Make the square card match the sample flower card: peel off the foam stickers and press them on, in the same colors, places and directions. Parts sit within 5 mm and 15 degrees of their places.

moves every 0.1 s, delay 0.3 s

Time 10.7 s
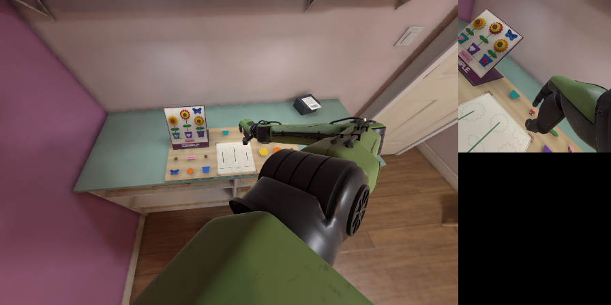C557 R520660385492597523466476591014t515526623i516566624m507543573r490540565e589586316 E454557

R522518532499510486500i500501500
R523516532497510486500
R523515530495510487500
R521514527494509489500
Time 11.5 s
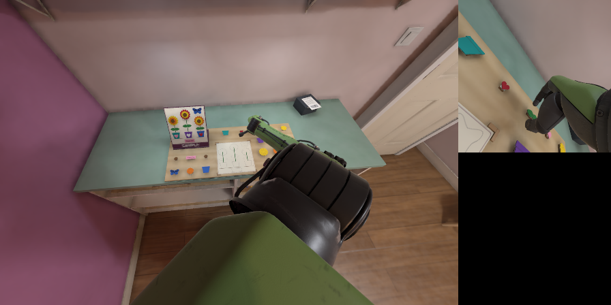C557 R541679410534593515485489598020t515522624i515571625m507543575r490540566e563612318 E454557

hold
hold
hold
hold
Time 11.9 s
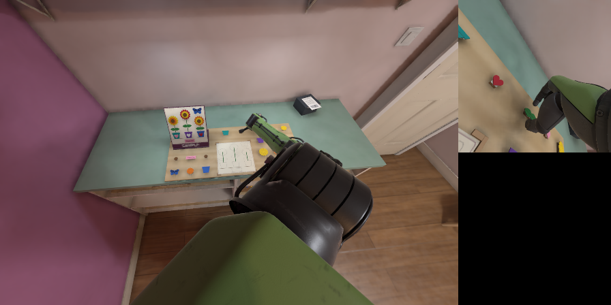C557 R544681414539592509490494599020t515522624i515571625m507543575r490540566e556612321 E454557

R501499500
hold
hold
hold
R501503499
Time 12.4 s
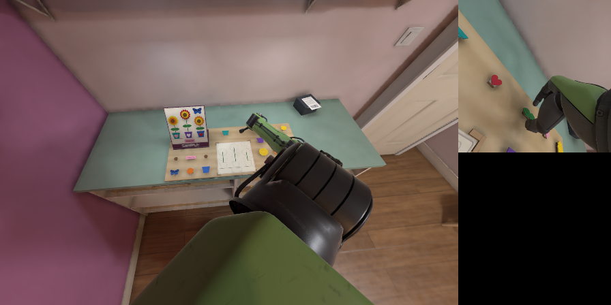C557 R545681414539592510490494599020t515522624i515571625m507543575r490540566e557612321 E454557

R502507498499501500500
R501508498499501501500
R500507500
R500505500
R501505499499500500500
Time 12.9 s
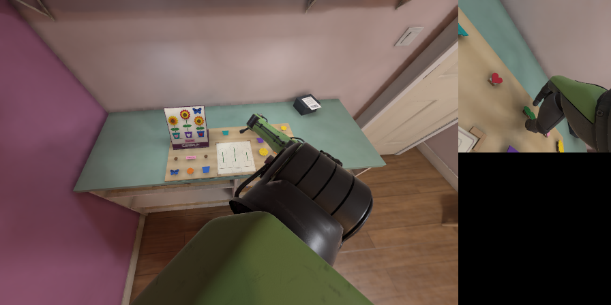C557 R545682413539592509490495599020t515522624i515571625m507543575r490540566e556612321 E454557

hold
R502504500
Rt504500501
R503504500t505500501
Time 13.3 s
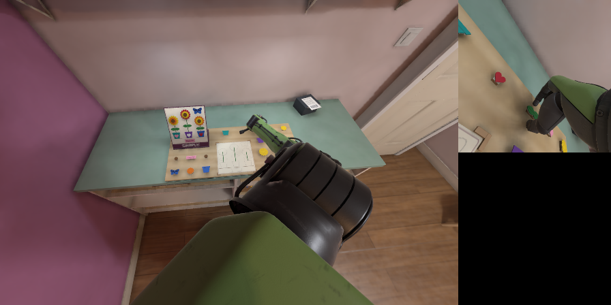C557 R545684414538592508491495599020t513522624i515571625m507543575r490540566e555613322 E454557

hold
Rt507501500
Rt505505500i500497500
R503502499t503513500i500489500
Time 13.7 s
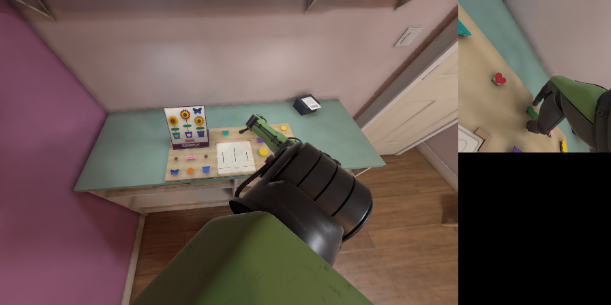C557 R545684414538592508491495599021t512522624i515571625m507543575r490540566e554613323 E454557

R503500499t503512500i500489500
R503500500501500500500t503513500i500490500
R503500501t503505499i500496499m500500499
Rt503507497i501493497m500500497r500500498
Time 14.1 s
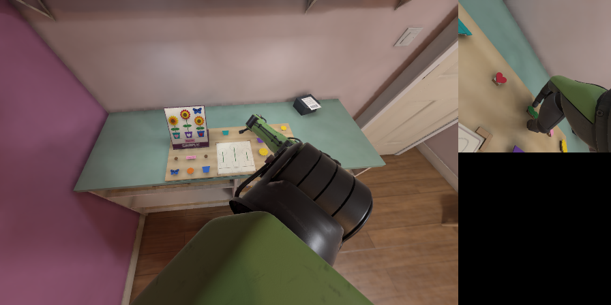C557 R545684414539592507491496599013t512526625i515565626m507543575r490540566e554613323 E454557

Rt503511496i502489496r500500497
Rt502509497i501491497m500500497
Rt501503499i501496498m500500497r500500497
R500499500t501502500i500497499m500500497r500500497
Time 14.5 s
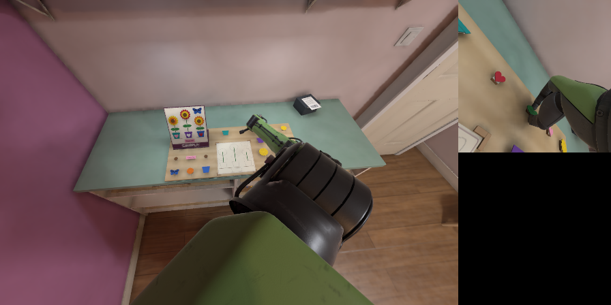C557 R545684413539592508491495599004t514533624i516560625m507544573r490540565e555613322 E454557

R500498500m500500497
Rm500500497r500501497
R500497500t501505499i501496499m500500497
hold
R500498500
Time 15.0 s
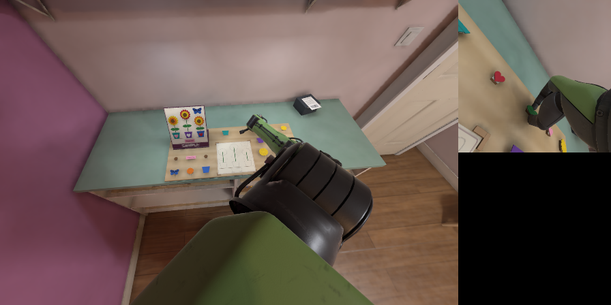C557 R545683413539592508491495599005t514532624i516560625m507544568r490540560e556612321 E454557

R500498500
R500497500500500499500
R500496499
R500493499501499499500
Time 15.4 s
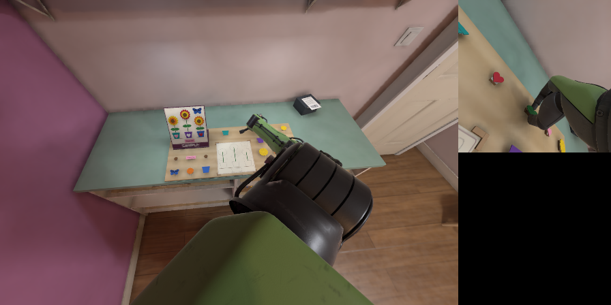C557 R545682413539592508491495599004t514533624i516560625m507544566r490541558e556612321 E454557

R500490500501499499500t499505499i500495499r500501500
R499489500501500499500
R499493499500500499500
hold
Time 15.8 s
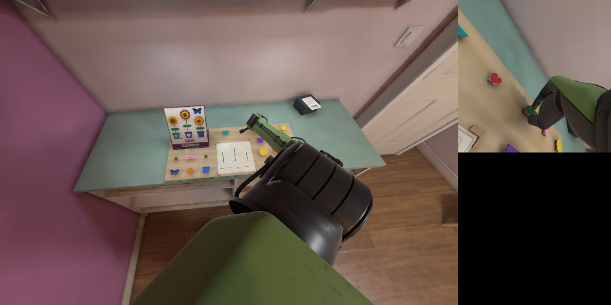C557 R546680413540591509490494599004t514533624i516560625m507544566r490541558e557612321 E454557

hold
hold
R495498495501499501500t502504499i501496499
R489496489501497501500m500500501r500499501
R483496482501496503500
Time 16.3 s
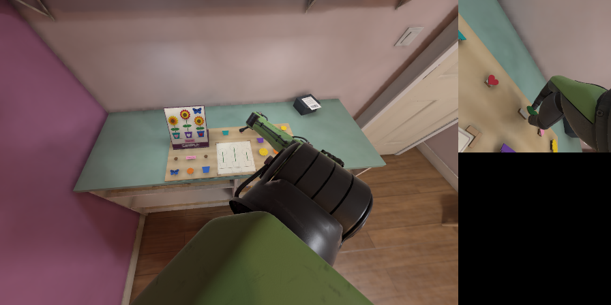C557 R545678413541591510490494599004t513533624i516560625m507544566r490542558e559611321 E454557

R478496477502495505500t500504499m499500502
R472498470501494507500r500500501
R467499465501494510500
R464500461500495513500
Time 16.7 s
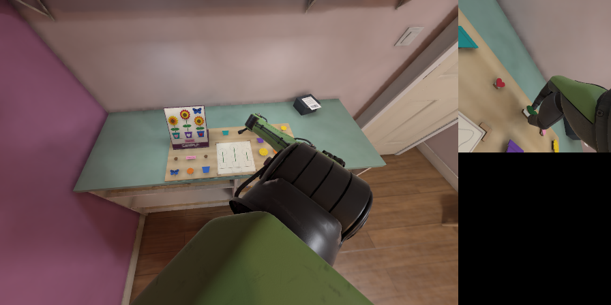C557 R541676409539591513486492599004t514533624i516560625m507544566r490541559e563611318 E454557

R463500461500496515500
R464501461499497516500
R464502461498499517500
R466502463497500517500t501503499i500497499r500500501
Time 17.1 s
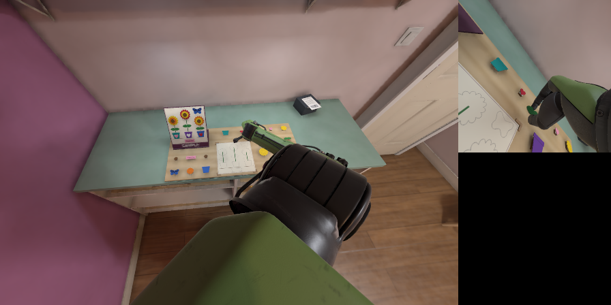C557 R527675395524595517480488597004t513533624i516560625m506544568r490541560e570612310 E454557

R468501464496501517500m500500501
R470502466496502517500
R472504468495503517500
R476506473495504515500
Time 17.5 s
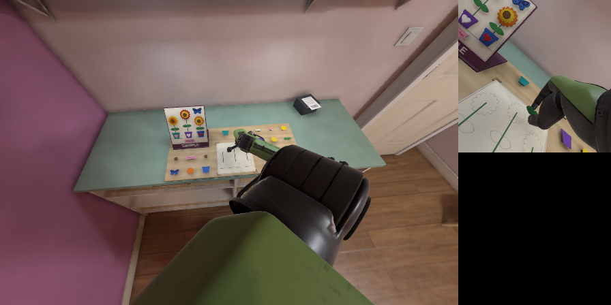C557 R511675379500599515481485597004t513533624i516560625m506544568r490541560e573615302 E454557

R481508478494505513500
R486510485495506510500
R492512490495505506500
R495510495497503503500
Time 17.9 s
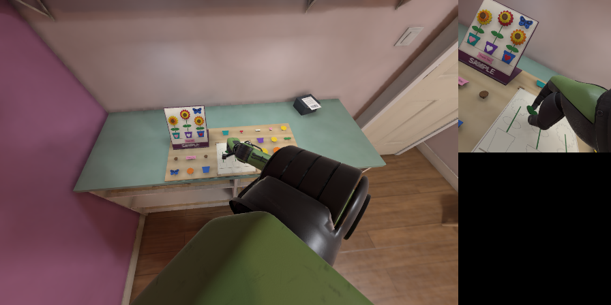C557 R499676366477597509488488599004t513533624i516560625m506543568r490541561e572619293 E454557

R497507498
R498505500
R498505500499500500500
hold
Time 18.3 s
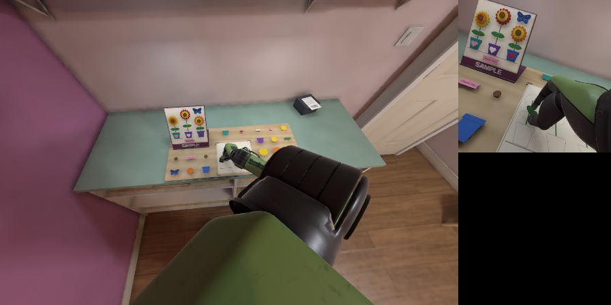C557 R494681361467594504496494600004t513533624i516560625m506543568r490541561e569622289 E454557

hold
R500500500500500500500
hold
Rt500502500i500497500
